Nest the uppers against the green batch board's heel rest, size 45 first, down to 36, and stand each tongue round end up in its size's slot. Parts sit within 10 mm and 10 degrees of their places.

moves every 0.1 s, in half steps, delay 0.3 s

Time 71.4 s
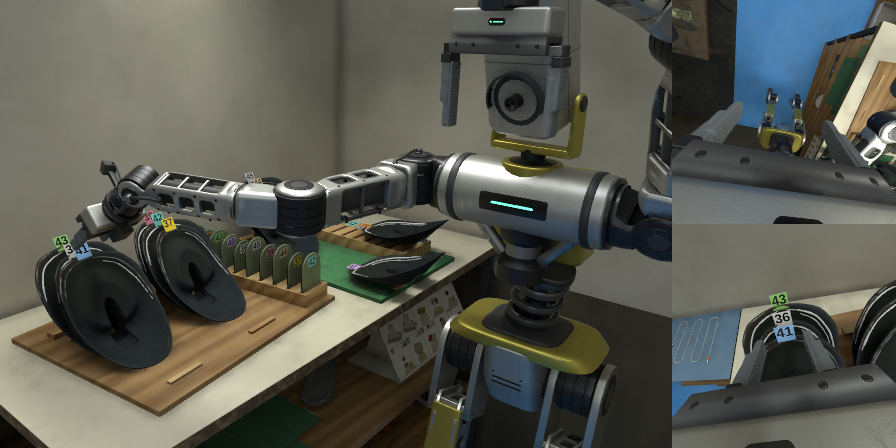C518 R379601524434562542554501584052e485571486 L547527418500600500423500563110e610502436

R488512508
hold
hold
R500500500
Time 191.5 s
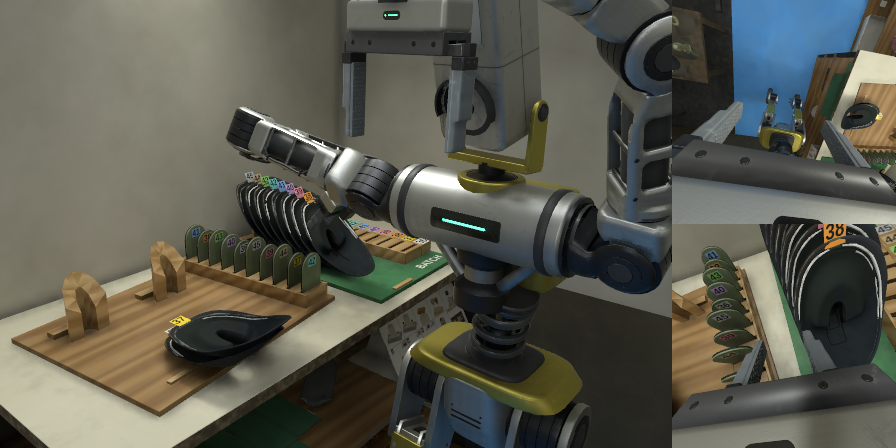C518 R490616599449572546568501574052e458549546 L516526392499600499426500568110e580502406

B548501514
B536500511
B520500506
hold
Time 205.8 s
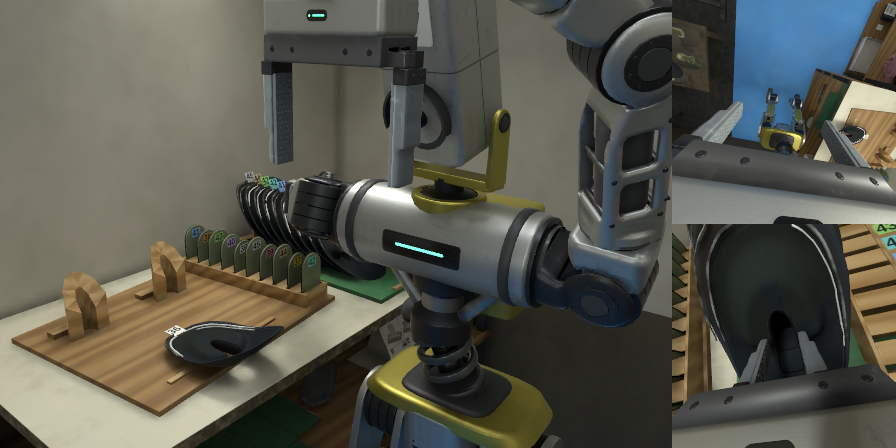C518 R509638623445571544563500578040e485586552 L501527365500600500422500563110e564502383

R487496510
R485494509
R486496507
R486494507
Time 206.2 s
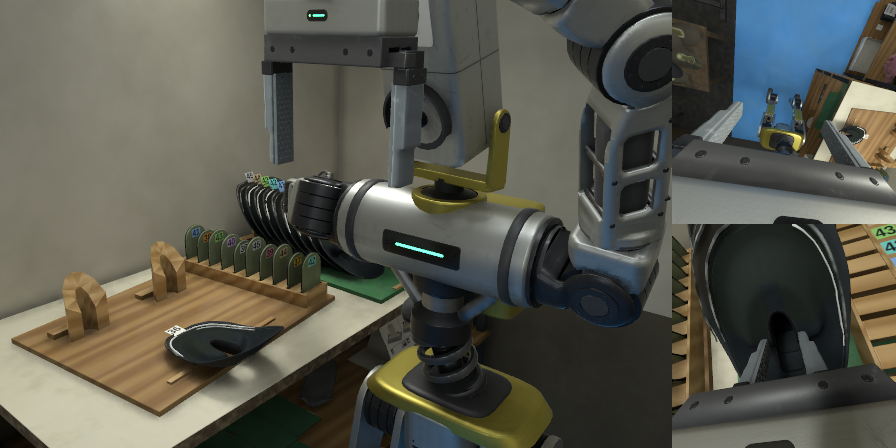C518 R509637623445571544563500578040e485585553 L501527365500600500422500563110e564502383

R488496508
R487494510
R489496506
R489496506
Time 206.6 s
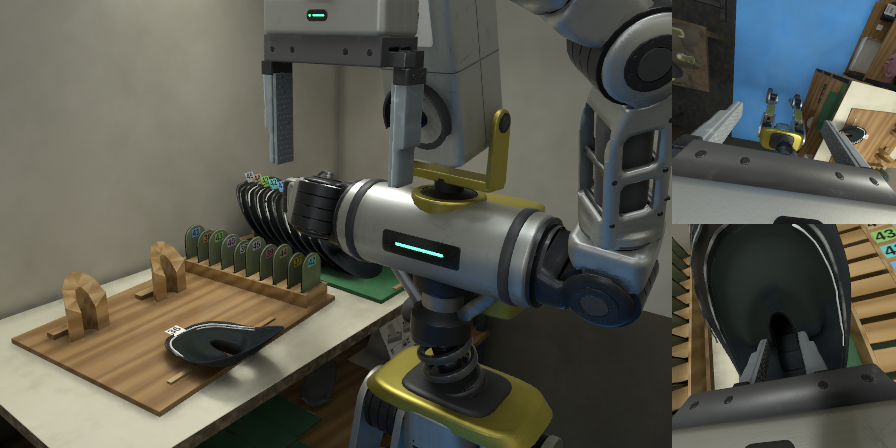C518 R508636624446571544563500578040e484585553 L501527365500600500422500563110e564502383

R489498506
hold
hold
hold
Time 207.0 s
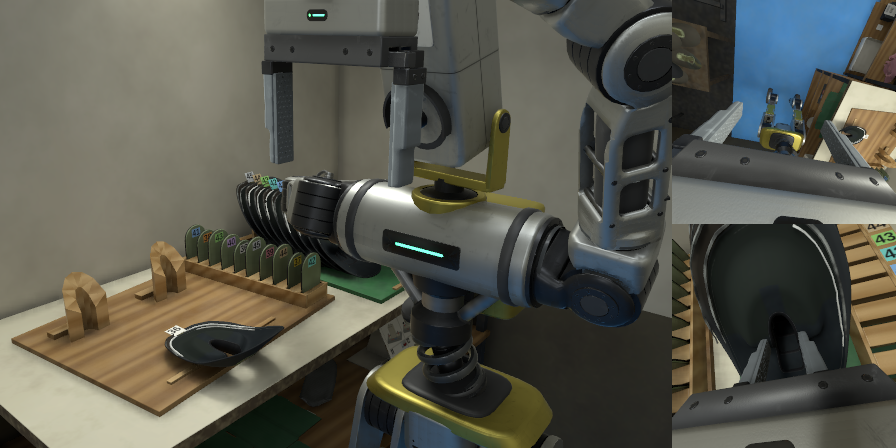C518 R507635625446571544563500578040e484584553 L501527365500600500422500563110e564502383

hold
hold
R489502506
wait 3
R491502505
R494500504
R495500502
R495500502500500500500
R497500501
hold
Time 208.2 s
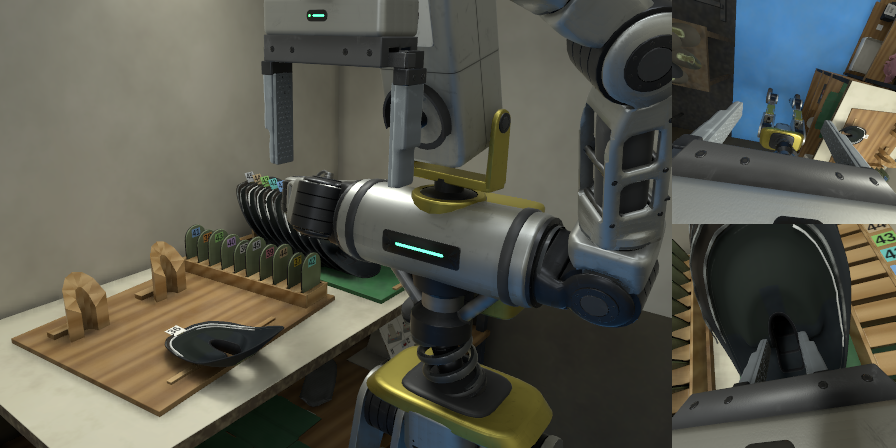C518 R507635625445571544563500578040e484584553 L501527365500600500422500563110e564502383

hold
hold
R500500500
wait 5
R501500498
hold
hold
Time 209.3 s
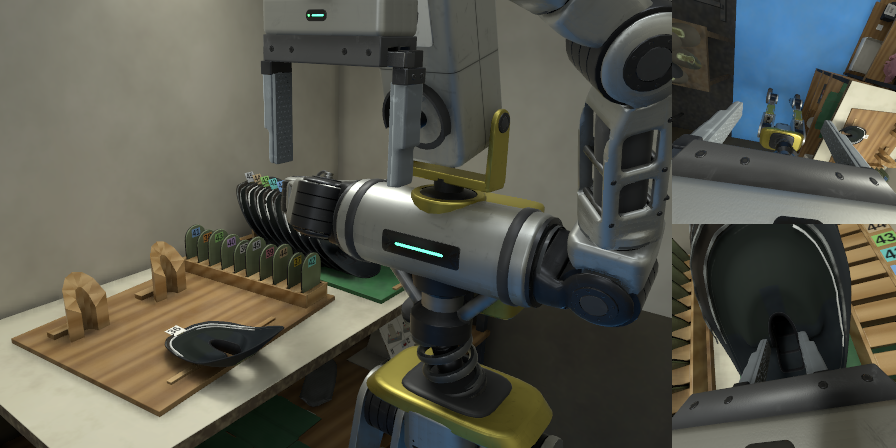C518 R507635625445571544563500578040e484584553 L501527365500600500422500563110e564502383

R500500500
hold
R502498501
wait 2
R501500498
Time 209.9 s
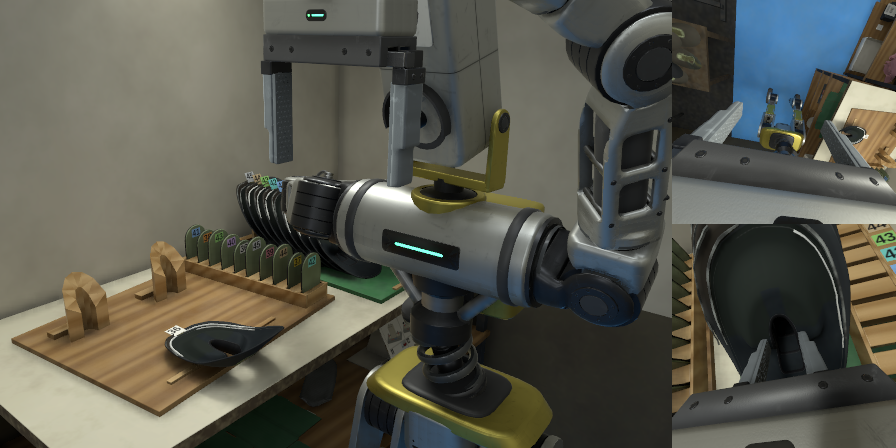C518 R507635625445571544563500578040e484584553 L501527365500600500422500563110e564502383

hold
R501500498
R501498498
R503498499
R506494496
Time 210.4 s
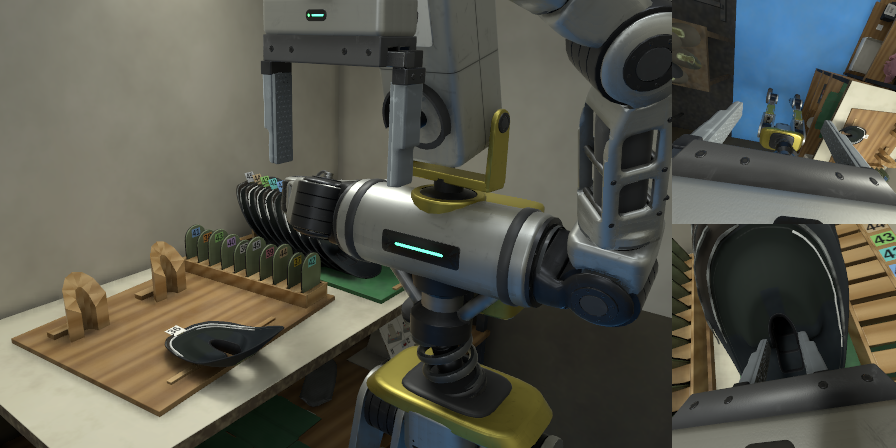C518 R507635624445571544563500578040e484584553 L501527365500600500422500563110e564502383

R515478487
R521460483
R514434489501500503500
R499416502502500505500
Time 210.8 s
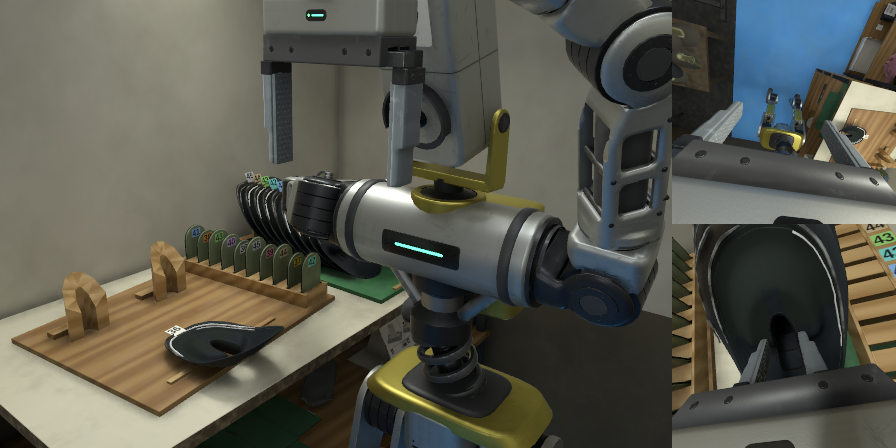C518 R508634624445571544563500578040e484584553 L501527365500600500422500563110e564502383

R473408521506500507500e488458503
R453412538506500507500e484456502
R443414545506500507500
R447418542506500507512
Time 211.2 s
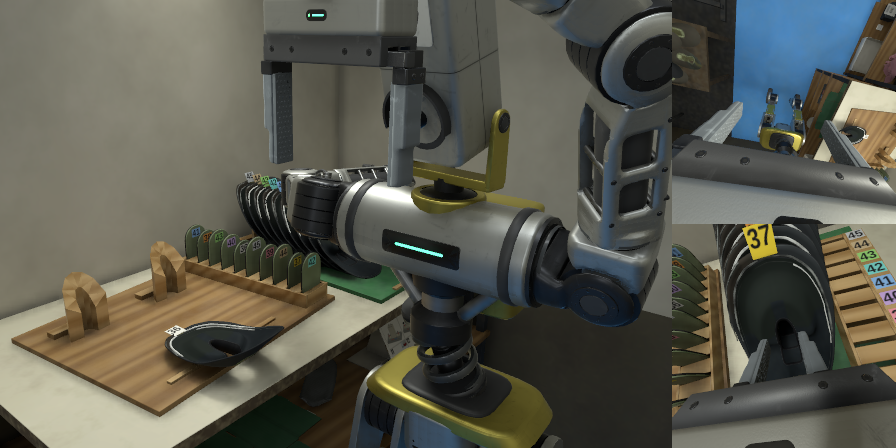C518 R511624622445570545563500578040e484579553 L501527365500600500422500563110e564502383

R454430535506500507500
R466448529504500506500
R478466521505500504500
R488480512503500503500
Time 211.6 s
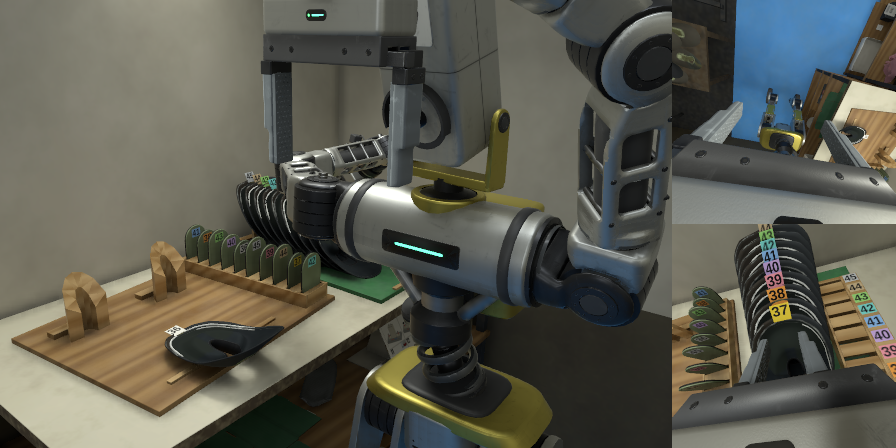C518 R499603630441565548563500577040e480571554 L501527365500600500422500563110e564502383

R494490504
hold
hold
hold
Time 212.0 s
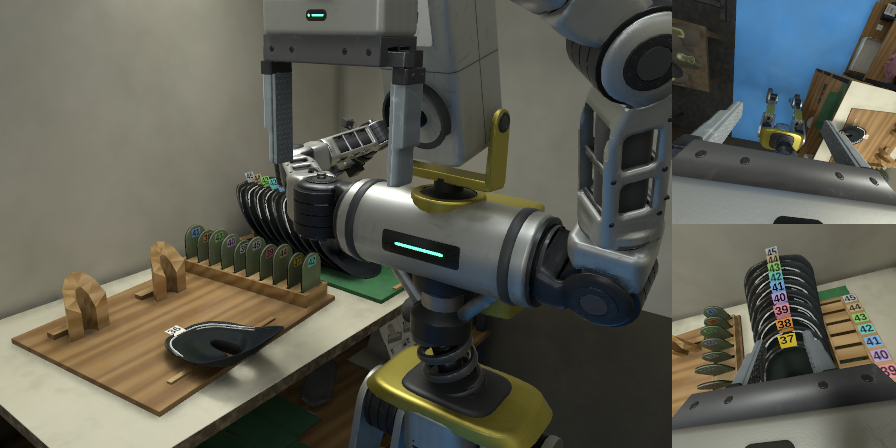C518 R494594635439562550563500578052e480568554 L501527365500600500422500563110e564502383

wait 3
R486508481497500497500
R471516461493498491500
R454524441490498487500
R447528427489498484500
